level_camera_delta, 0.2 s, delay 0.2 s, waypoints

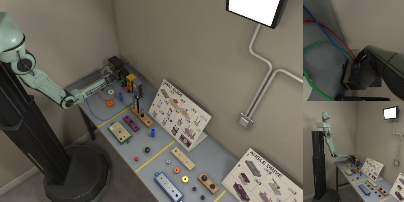R -322 1316 1357, 37 76 54, -65 -21 73, 0, tips 23 42 128, 26 68 131, 8 55 75, -14 52 67. Base. Camera 1379, 0 77 64, 100 0 0

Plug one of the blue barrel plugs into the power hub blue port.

R508502506500500500501t501508497i501490494m500499500r500500500 B499500500
